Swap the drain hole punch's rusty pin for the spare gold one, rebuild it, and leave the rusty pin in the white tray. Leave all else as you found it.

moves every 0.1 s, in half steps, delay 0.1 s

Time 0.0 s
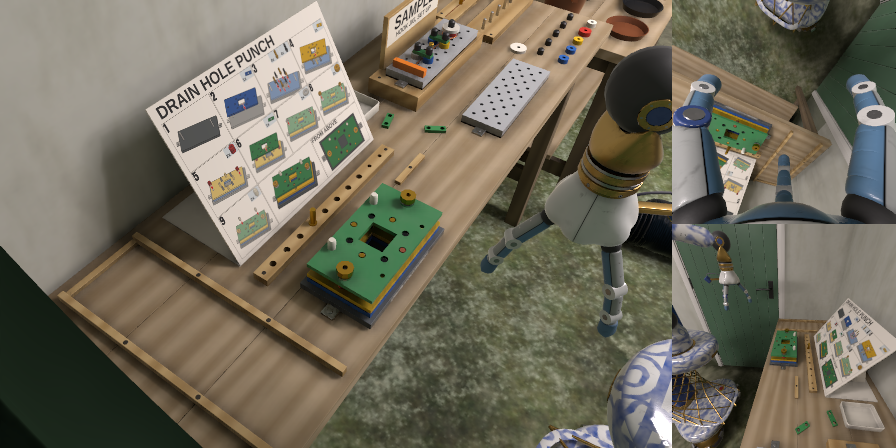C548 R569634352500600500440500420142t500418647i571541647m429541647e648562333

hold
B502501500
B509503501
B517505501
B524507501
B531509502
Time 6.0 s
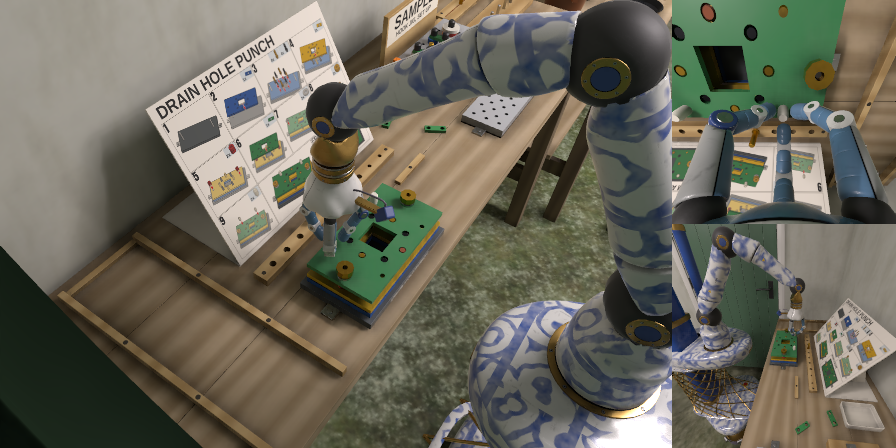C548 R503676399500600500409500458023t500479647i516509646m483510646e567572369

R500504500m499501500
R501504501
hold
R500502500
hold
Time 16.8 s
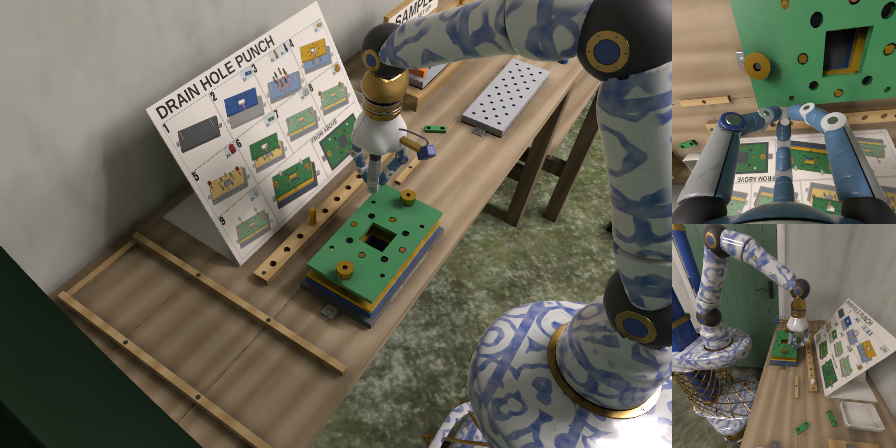C548 R522671430500600500404500471009t500488646i512507646m489506646e573572379

R502510603500532500500
R502520600501532501500t500508496i490494494m511495494
R501536582501532501500t500509496i488494493m512494493
R501548559501530501500i488493493m513494493
R502544533503518500500t500509495
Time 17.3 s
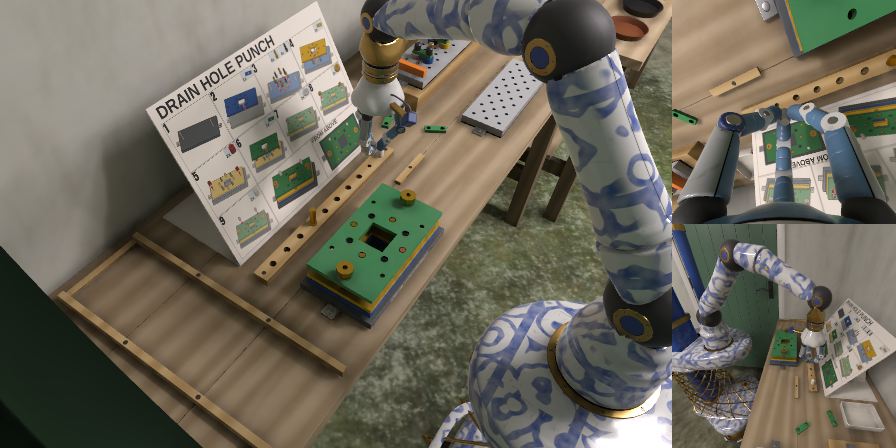C548 R523674456500600499400500501009t500488646i512506646m489506646e566584393

R500532511
R500522503t500507496i490495494m510494494
R500512500t500505497i492496495m508496495
R500504500m508496496
hold
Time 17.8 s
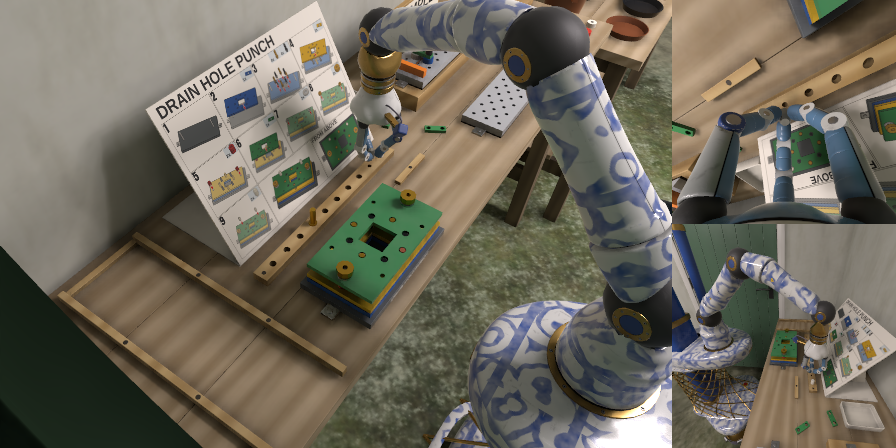C548 R523683461500600500400500509009t500488646i512506646m489506646e563589397

hold
R500500500
hold
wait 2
R500510500
R500518500
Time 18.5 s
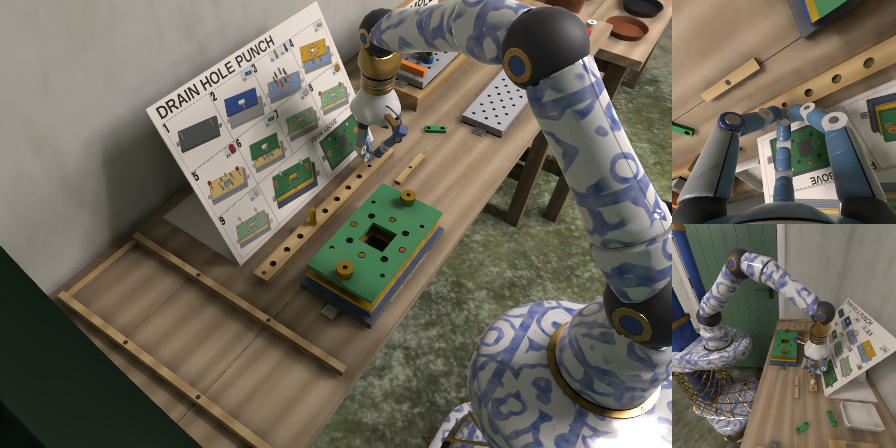C548 R523683461500600500400500509009t500488645i512506646m489506646e563589397

R500518500
R500514500
R500512500
R500512500
hold
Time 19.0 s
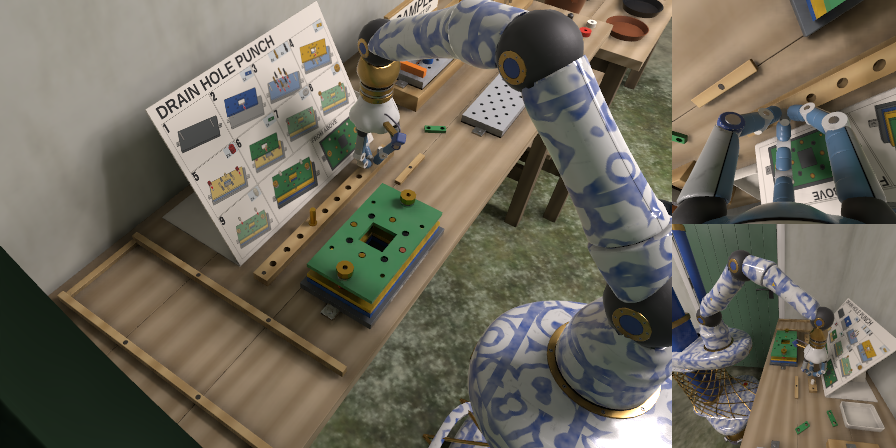C548 R523687461500600500400500509009t500488645i512506646m489506646e562590399

hold
hold
Rt500503499i496498498m505498498
Rt500500499i499500500m501500500
Rt500499500i501500500m499500500
Rt500498500i501501500m498501500
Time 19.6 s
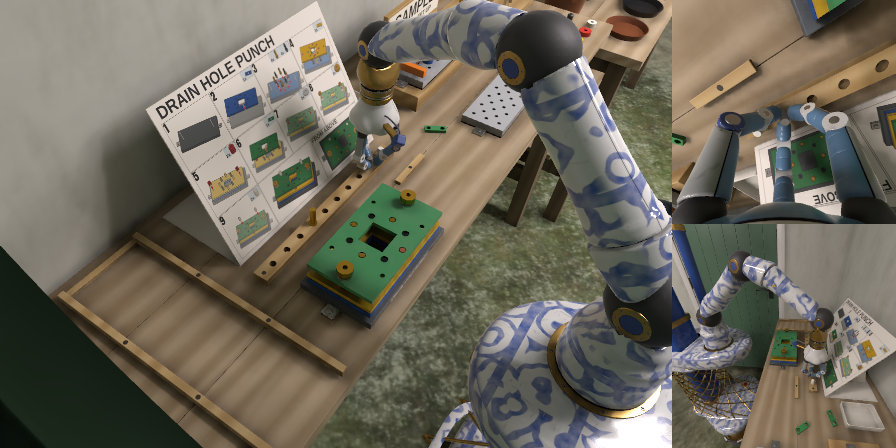C548 R523688461500600500400500509010t500488646i512507646m489506646e562590399

Rt500498500i502501499
Rt500497500i502501500m498502500
Rt500491500i508504500m492505500
R500496500t500488501i510506501m489506500
R500482500t500489501
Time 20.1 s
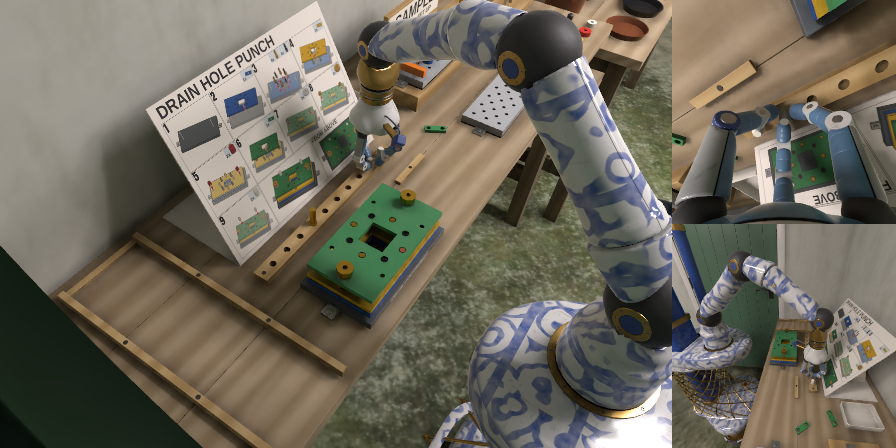C548 R523688461500600500400500509018t500483646i515508646m485508646e562590399

R500466500500506500500
R500452497500530500500m497502500
R499448493500556500500
R498452490500578500500
R500458489499594501500
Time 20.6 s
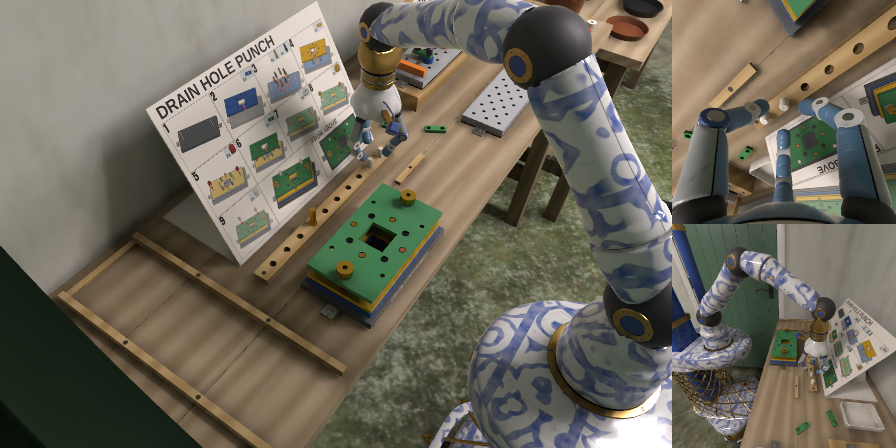C548 R523679460500600500405500532039t500472647i524514647m476514646e563587395

R503466486500600500500
R505472483500602500500
R508478474500602500500
R511482469500600500500
R514486463500602500500
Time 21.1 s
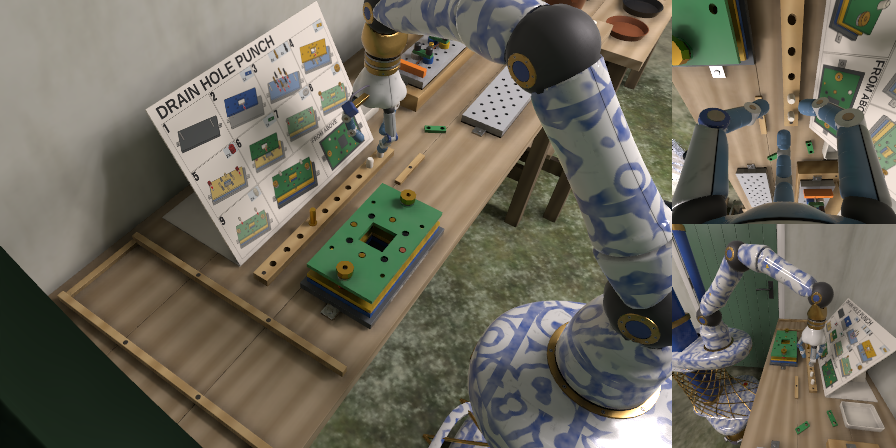C548 R524670455500600500470500595040t500472647i524514647m475514646e561583387

R517492460499602501500
R519496457500602500500e498482453
R519498455499602499500e497482452
R519500455499600499500e501482456
R519502457500600500500e504484459
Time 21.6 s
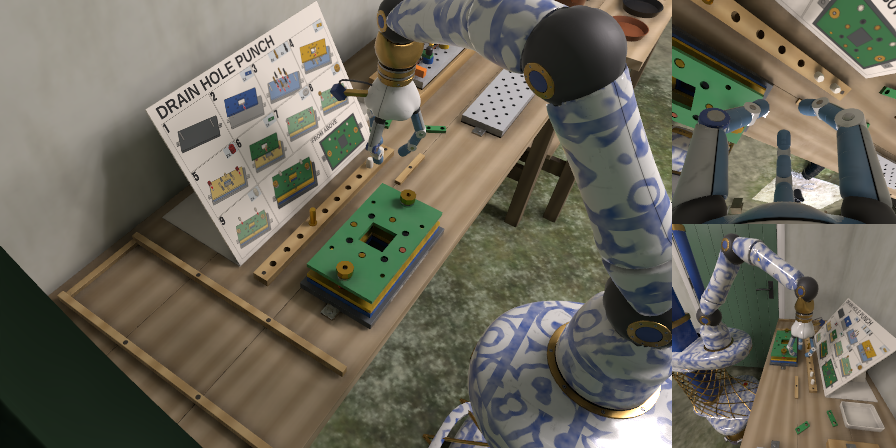C548 R528667444500600500563500578040t500472647i524514647m475514646e561577375

R518500456500602500500
R519500457499602499500
R519500457499602499500
R519502457499600499500
R515500464500586500500
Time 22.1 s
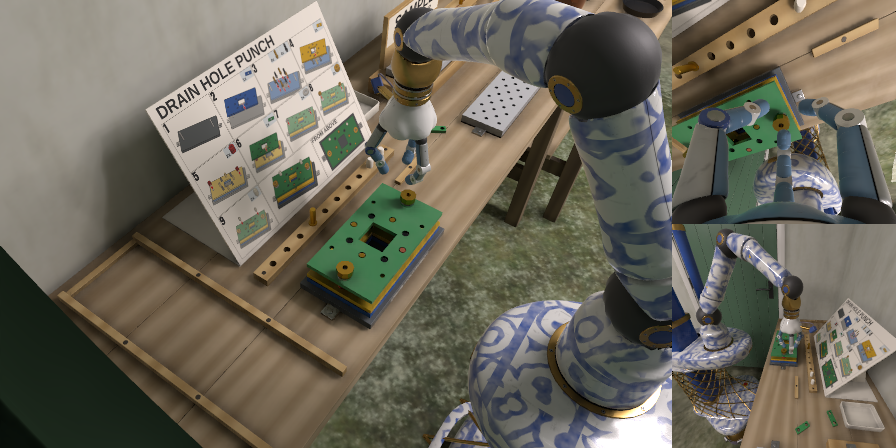C548 R533668432500600500600500491040t500472647i524514647m475514646e564573363

R512500473500568500500
R508500480499546499500
R506500489499526499500
R501500496499512499500
hold
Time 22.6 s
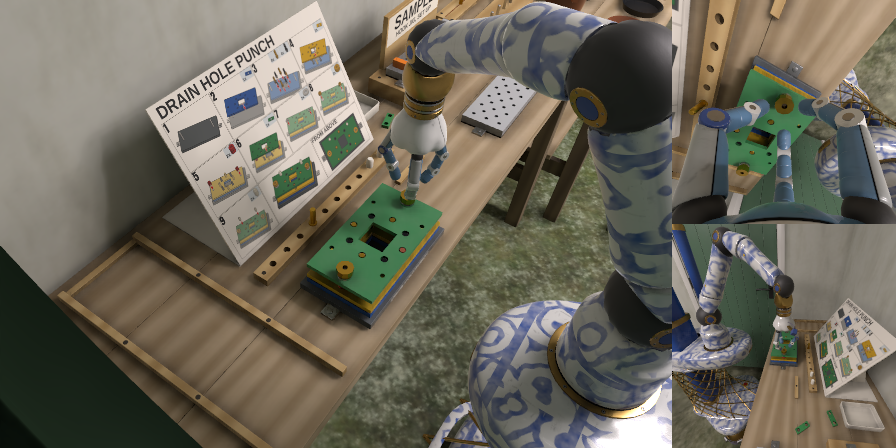C548 R537668425500600500579500439040t500472647i524514647m475514646e565571357

R500500500500500500500
hold
hold
hold
hold
R500510500t500501500i499500500
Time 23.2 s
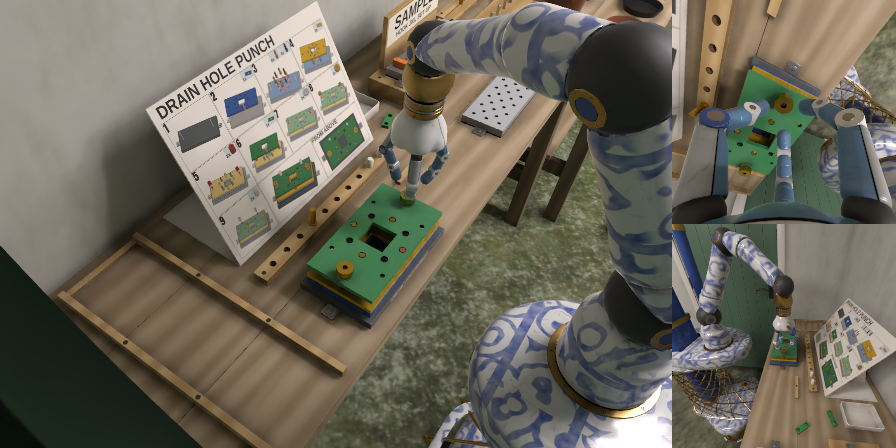C548 R537668425500600500578500438040t500472647i524514647m475514646e565571357

R500522500t500504499i495497498m504498499
R500532500t500502500i498499500m501500500
R500534500t500502499i497498499m502499499
R500526500t500505499i493496498m507496498
R500518500t500501500i499500500m500500501
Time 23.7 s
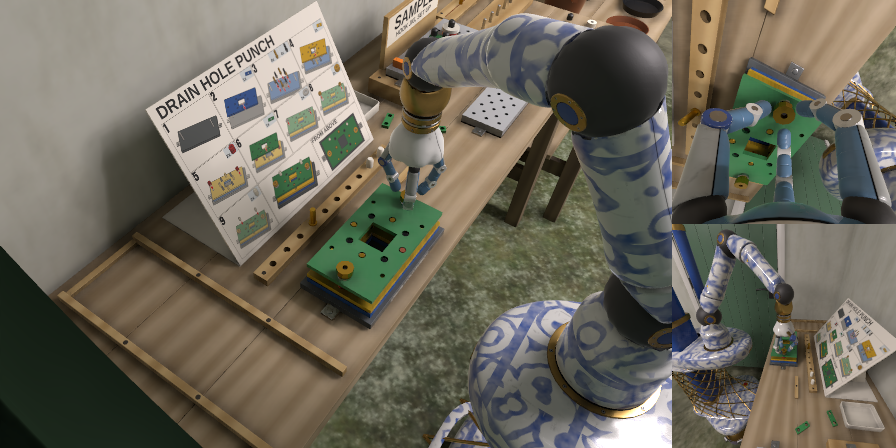C548 R537675425500600500578500438034t500475646i521512646m477513646e562573358

Rt500504499i496497498m504497499
Rt500497501i505503502m497501502
Rm498501501
hold
Rt500502500i499499500m502499500
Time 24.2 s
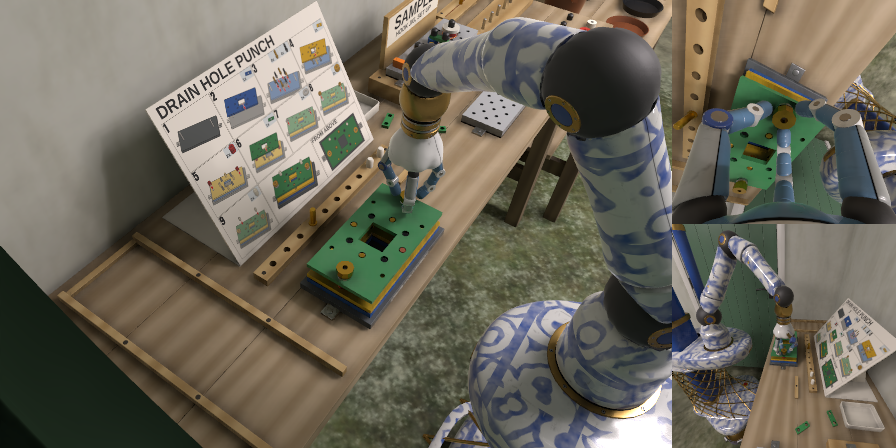C548 R537677425500600500578500438033t500475646i522512647m479512646e561573359

R500500500t500504500i495497500m504498500
Rt500504500
R499500501500498500500t500504500i496498500m504498500
Rt500504500i495497500m504498500
R500500500500498500500t500504500i500500499m504498500
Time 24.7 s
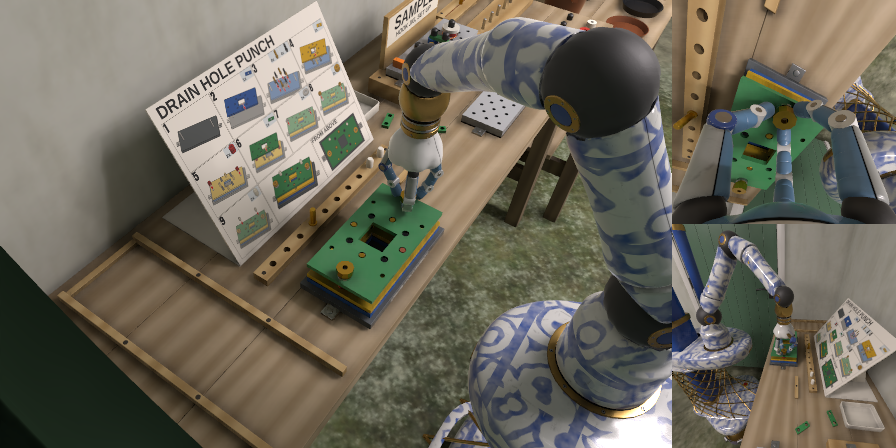C548 R536677425500600500579500438025t500480646i518511647m482510647e561573359

R500500500500498500500t500501500i498498499m501499500
R500500500500494500500t500506497i490494495m508495496
R500500500500484500500t500512494i483490491m515491491
R501500499500448500500t500511495i484491492m514492492
R500500500500408500500i486491492
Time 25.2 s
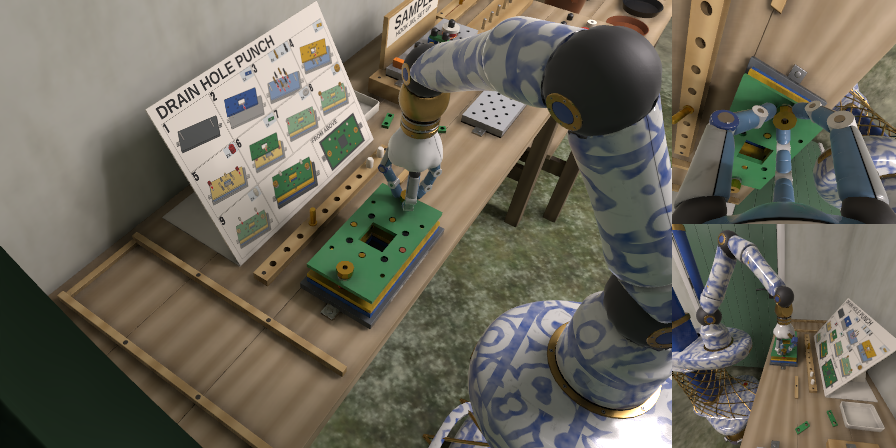C548 R536677425500600500585500448021t500482646i516510646m483508646e561573359

R500498500500390500500t500510495i486489492m516495492
R500498500500386500500t500512494i485487491m518495491
R500498500500386500500t500513493i483486489m521495489
R501498501500386500500t500514493i482485489m522494489
R501498501500386500500
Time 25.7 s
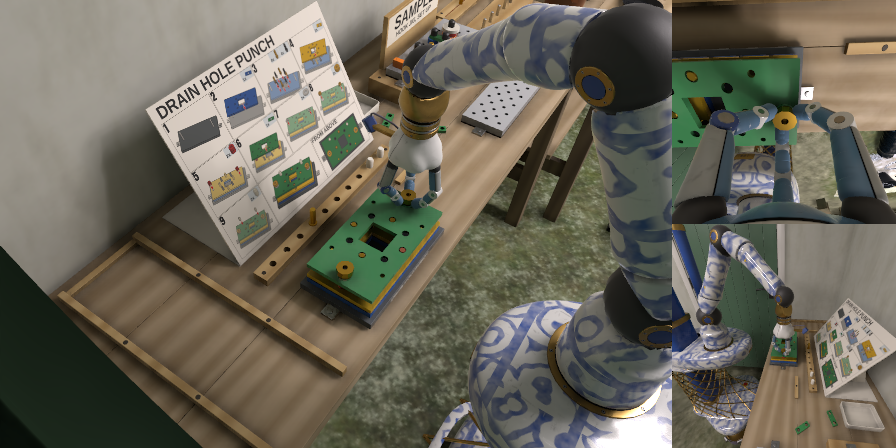C548 R536677425500600500587500549020t500482645i515511646m483507646e568570364

R500498503500386500500
R499498501500386500500
R499498501500386500500
R499498501500386500500i483485488m522495488
R499498501499386499500
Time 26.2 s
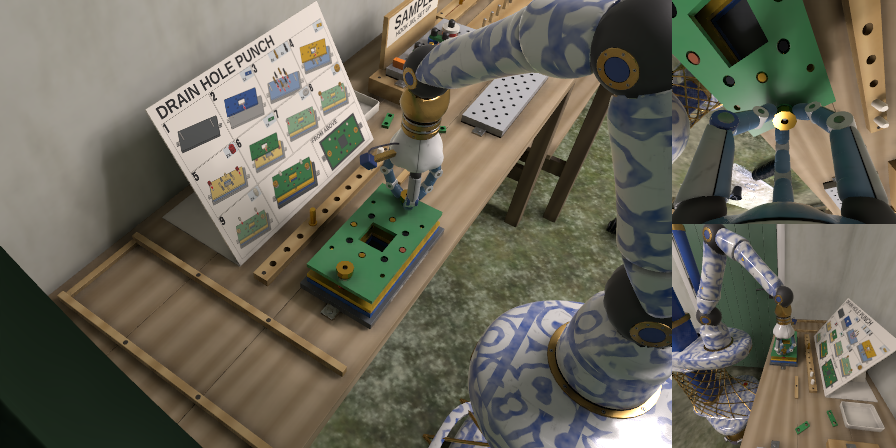C548 R537677425500600501497499600020t500482646i516511646m484507646e573569367

R499498501499386499500
R497498500499388501500
R497498500499386501500m521496489
R497498500500386500500
R499498499500386500500
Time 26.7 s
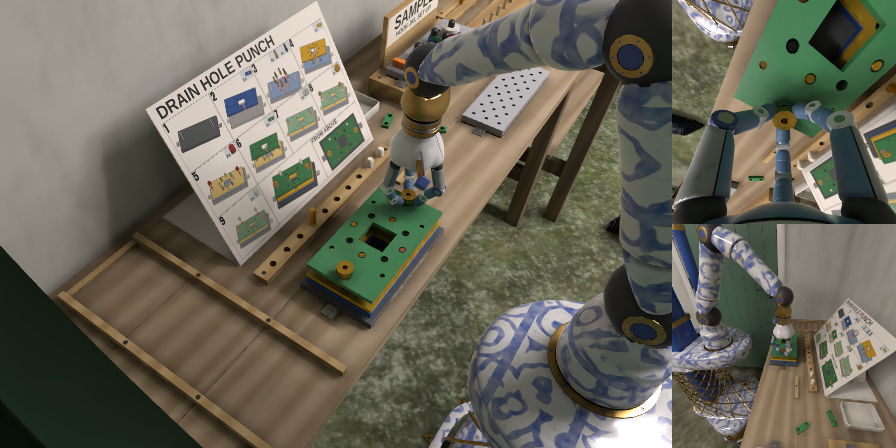C548 R537677425500600500410500543020t500482646i516510646m484508646e577569371

R499498499500386500500
R499498499500386500500
R499498499500388500500e503500503
R500498497500388500500
R500498497500386500500
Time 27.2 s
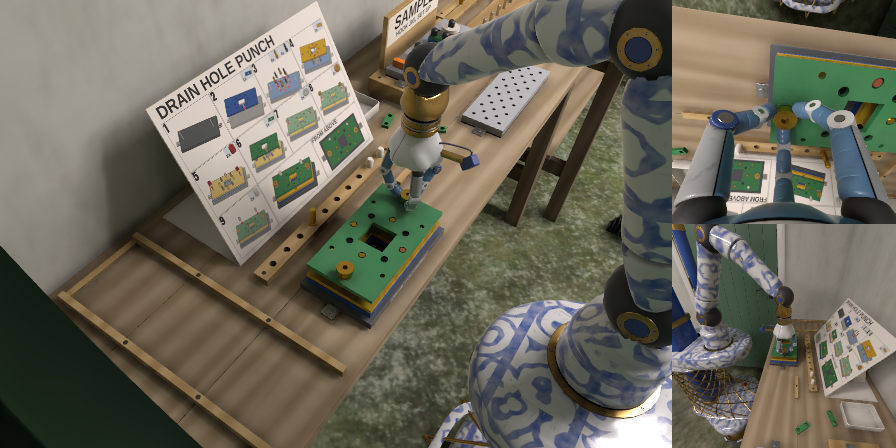C548 R536677425500600500420500439020t500482646i517509646m485508646e579568373

R500498497500386500500
R501498499501394499500
R501498499500436500500
R501498499500480500500
hold
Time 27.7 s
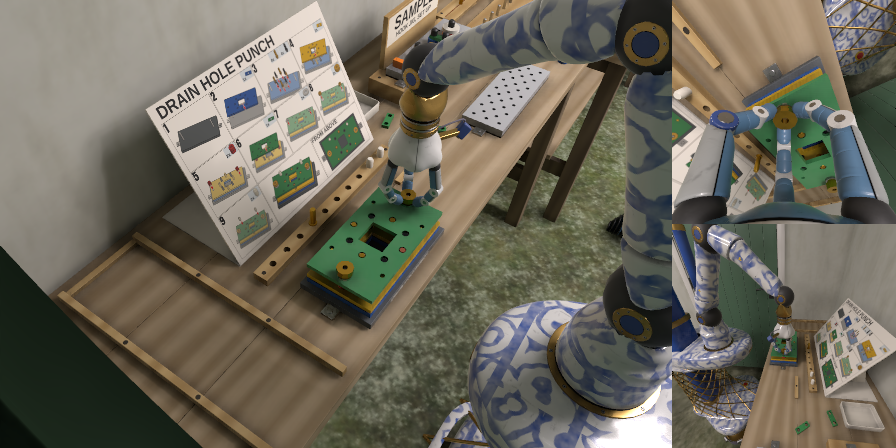C548 R536677425500600500492500400020t500482646i517509646m485508645e581568374

R501500499500500500500
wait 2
Rt500511495i485489492m515495493
R503498500500502500500t500504499i495496498m505499498
Rt500499500i501500500m499500500
R501500499500510500500t500499500i501500500m499501500
R501500499500552500500t500498500i502501500m499501500
R501500499500594500500t500498499m499501499
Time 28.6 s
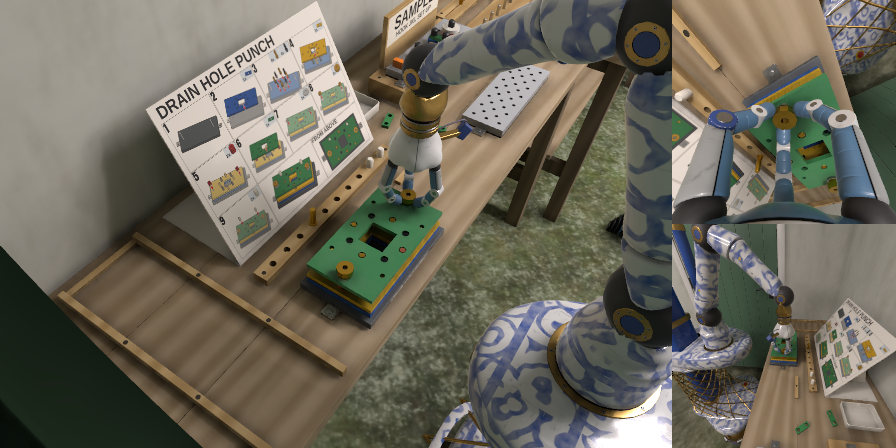C548 R536677425500600500484500401025t500480646i519510647m483509646e581568374

R500500500500612500500t500498499i502502499m498501499
R500500500500616500500
R500500500500616500500i501501500
R500498500500616500500t500499501m498501501
R500498500500618500500t500499501
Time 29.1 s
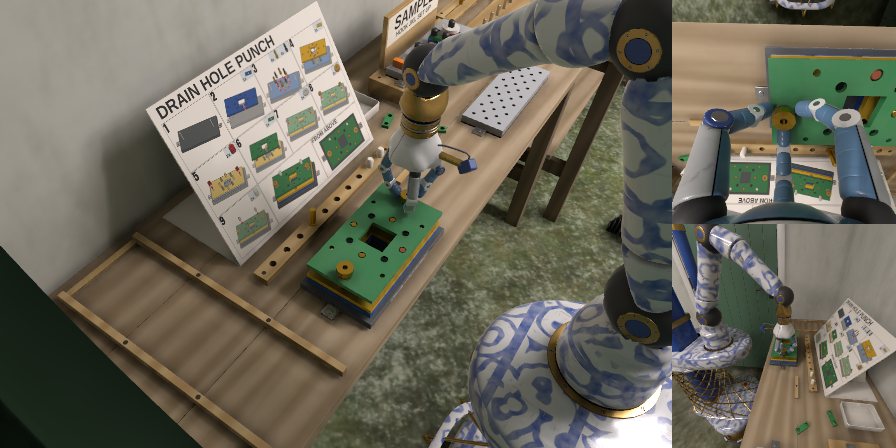C548 R536677425500600500405500468029t500477645i521512646m481511645e579568372

R500500500500616500500t500499501m498501501
R500500500500614500500t500499500
R500500500501614501500t500499500m499501500
R500500500501616501500
R500500500499616501500
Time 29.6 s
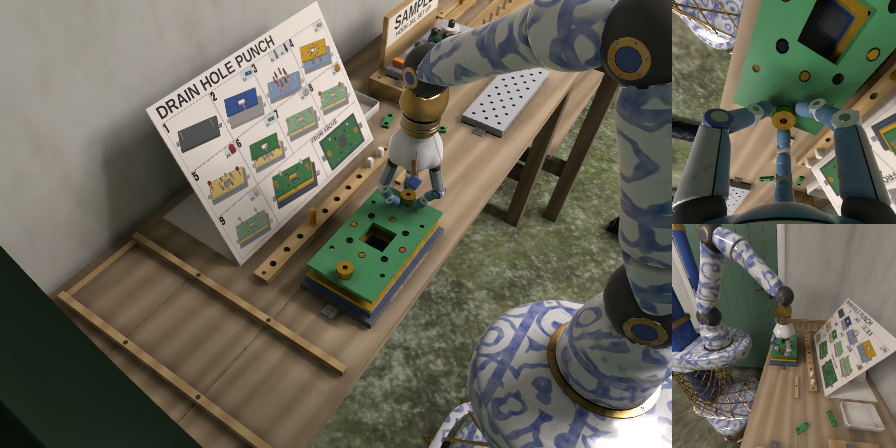C548 R536677425500600500429500570032t500476646i521512647m479512646e576569370

R500500500499616501500e483504486
R500500500500614500500
R500498500500614500500
R500500500500616500500
R500500500500616500500
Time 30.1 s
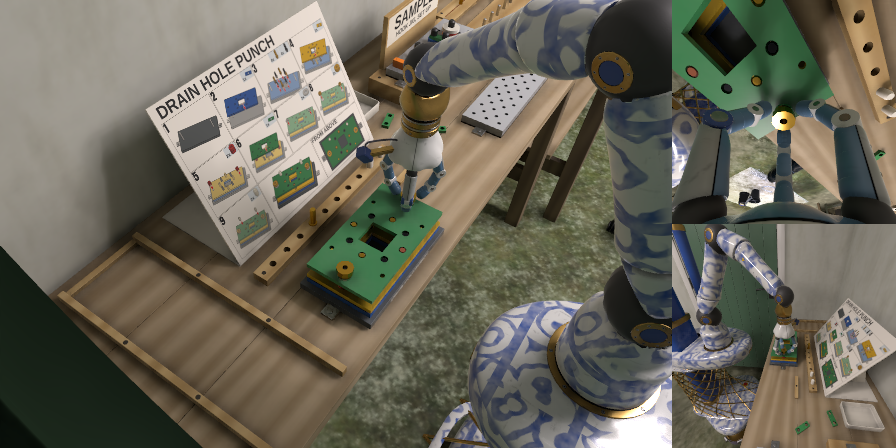C548 R536676425500600500532500595033t500476646i521512647m479512646e572569367

R500500500500616500500
R500500500500616500500
R500500500500616500500
R500500500500616500500
R501500499500614500500
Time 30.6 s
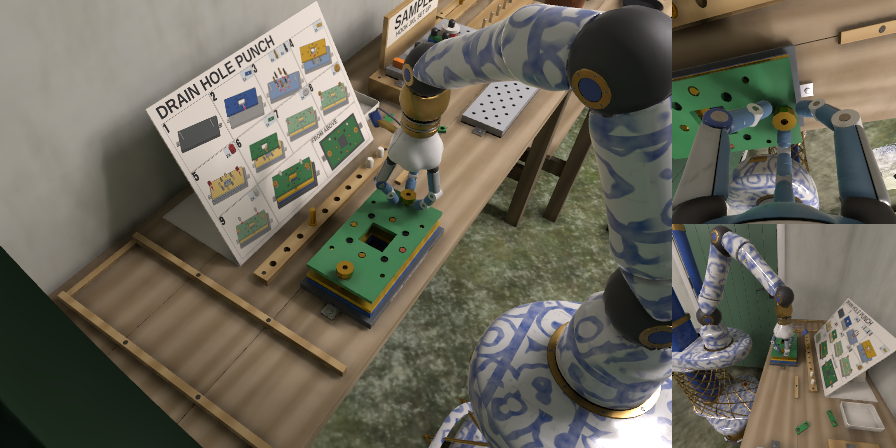C548 R536677425500600500599500512033t500476646i521512647m479512646e567571363

R500500500500616500500e470512476
R500498500500608500500
R499498499501566499500
R500500500
R500500500500502500500
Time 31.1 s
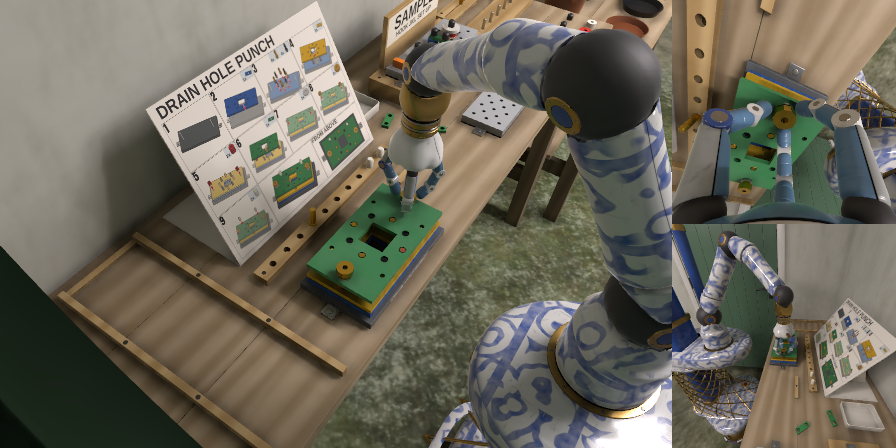C548 R536676425500600500575500433033t500476646i521512647m479512646e561573358

R500500500
Rt500502500i498499500m502499500
Rt500504500i496498500m503498500
Rt500504500i496498500
R500500500500498500500t500504500i496498500m504498500
Rt500504500i499500500m504498500
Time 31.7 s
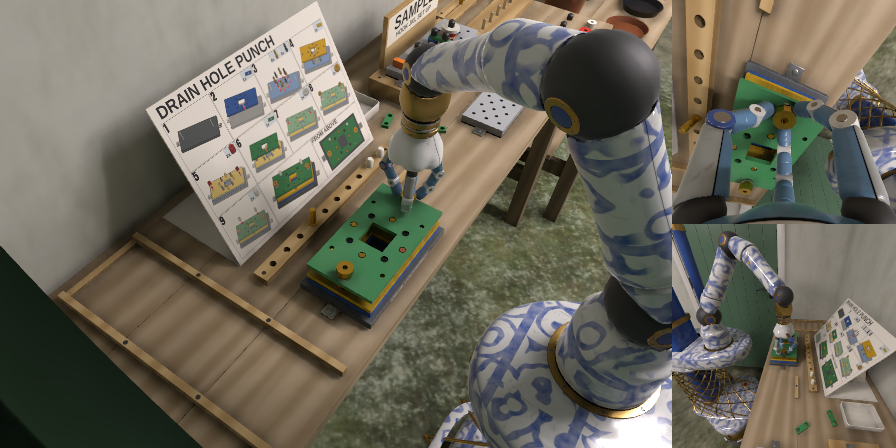C548 R536677425500600500575500433027t500479646i518511647m481511646e561574358

R500498500500498500500t500504500
Rt500502499i495497498m503498499
R500500500500494500500t500507496i487492494m510494495
R500500500500484500500t500511494i483490491m514492492
R500500500500446500500i485491492
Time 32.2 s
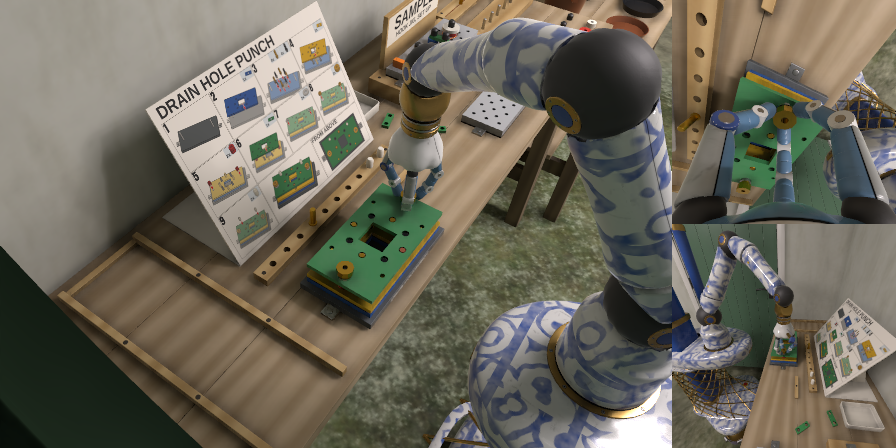C548 R536677425500600500577500436023t500481646i517510647m483510647e561573358

R500498500500406500500t500510496
R500498500500388500500t500510496i485490492m515494493
R500498500500384500500t500512495i483488490m517493491
R500498500500382500500t500513494i481487489m519492490
R499498501500382500500t500514493i480487488m520491489
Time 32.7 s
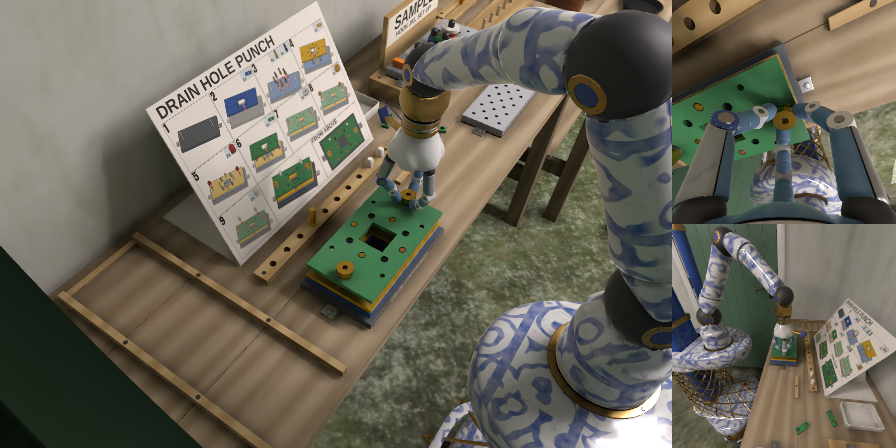C548 R536677425500600500599500514021t500482646i516510646m483509646e567571363

R499498501500384500500
R499498501500386500500
R499498501500384500500
R499498501500384500500
R499498501500384500500i482486488m521493489
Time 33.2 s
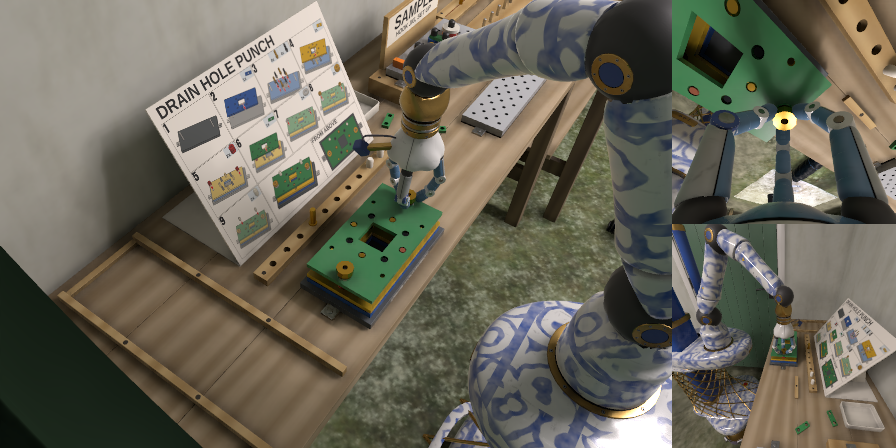C548 R537677425500600500531500595021t500482646i515510646m483508646e572569367

R499498501500384500500
R497498500500384500500
R497498500500386500500
R497498500499384499500
R499498499499384499500
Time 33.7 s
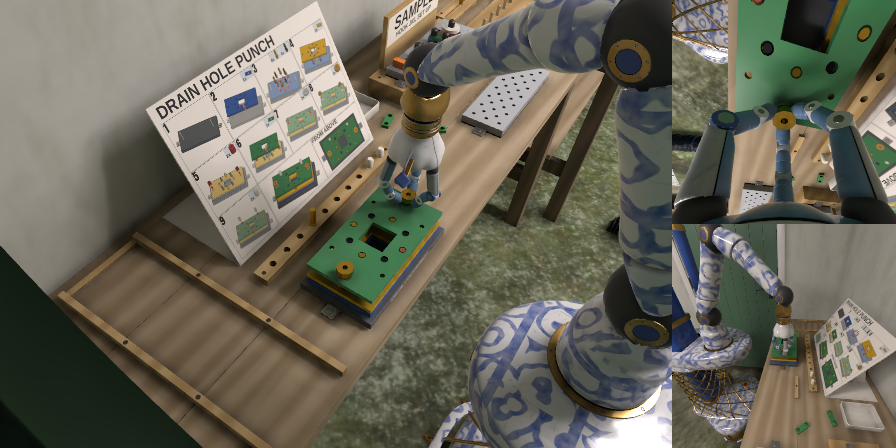C548 R537676425500600501428500570021t500482646i516509646m484508646e576569370

R499498499500384500500
R499498499500382500500
R499498499500384500500
R499498499500386500500
R500498497500384500500
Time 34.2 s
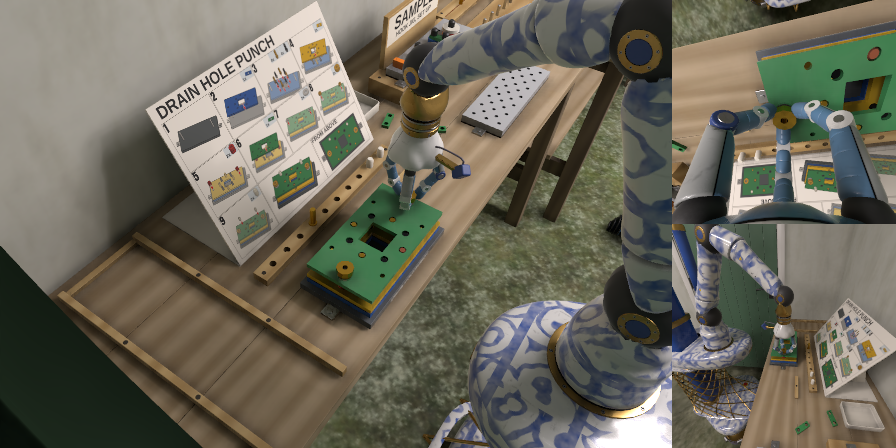C548 R536676425500600500406500466021t500482646i517509646m484508646e579568372

R500498497499384499500
R501498499499384499500
R501498499500392500500
R501498499500434500500
R500498500500478500500
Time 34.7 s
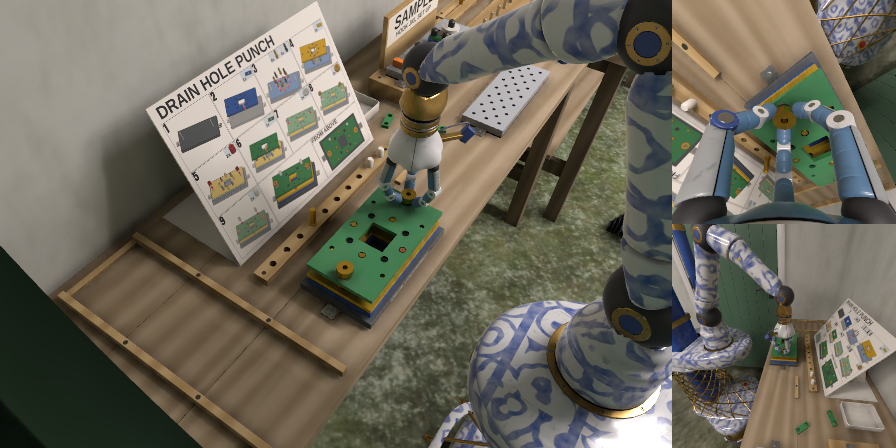C548 R536676425500600500487500401021t500482646i517509646m484508646e582568375

Rm520494489
Rt500510496i486491493m514497494
hold
Ri485491492
hold
R501498499
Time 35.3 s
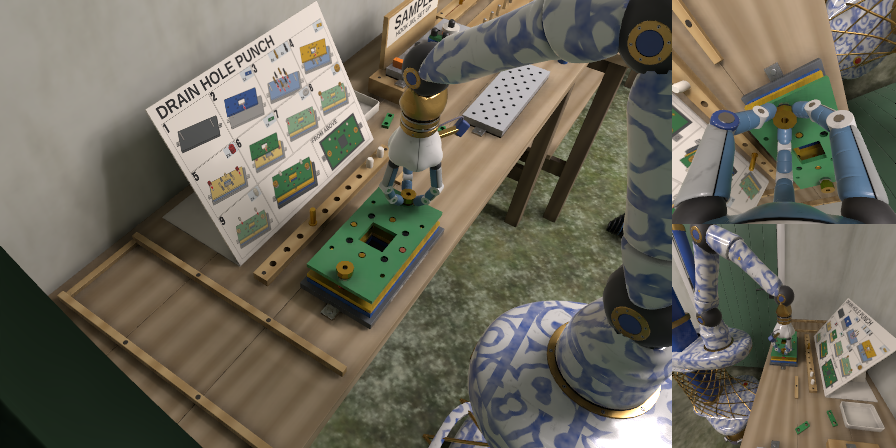C548 R536676425500600500497500400021t500482646i517509647m485510646e582568375

hold
Rt500511495i484491491m514495492
Rt500512494i482490490m516494491
Rt500514493i480489488m518492490
Rt500507497i490494495m509496496
R503498500t500499500i500500501m500500501
Ri501500500m499501500
Rt500498500i502501500m499501500
R501500499500526500500t500498500i502501499m499501499
R500500500500570500500t500497500i503501500m499502500e490500490
R500500500500598500500t500497500i503502500m498502500
R500500500500606500500i502501500
